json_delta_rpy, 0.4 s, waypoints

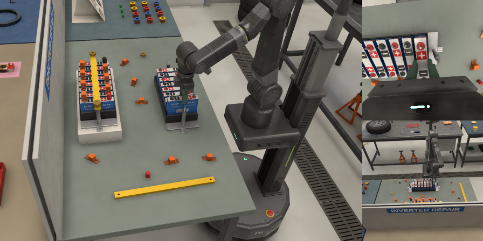R 437 18 118, 0 -3 -100, -2 100 -3, 26. Base. Camera 765 1121 1067, -21 -70 -68, -97 21 8

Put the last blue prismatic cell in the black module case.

{"arm": {"position": {"x": 0.2, "y": -0.8, "z": -25.5}, "rotation": {"roll": -0.1, "pitch": -0.1, "yaw": 0.0}, "grip": 0.00}}
